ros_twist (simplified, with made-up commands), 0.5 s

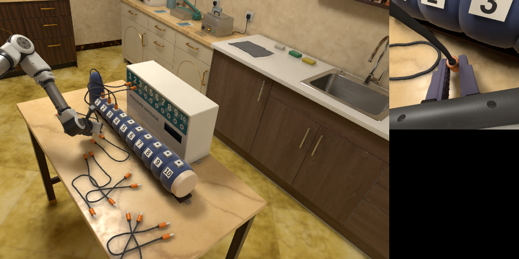R 722 114 832, 66 51 -55, 62 -79 1, 14. Base. Camera 281 -960 1687, 58 56 -59, 75 -64 13

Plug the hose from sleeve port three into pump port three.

twist: {linear: {x: -0.018, y: -0.012, z: 0.103}, angular: {x: -0.45, y: -0.25, z: 0.25}}
gripper: {position: 0.000}
cmd_vel: {linear: {x: 0.000, y: 0.000}, angular: {z: 0.000}}
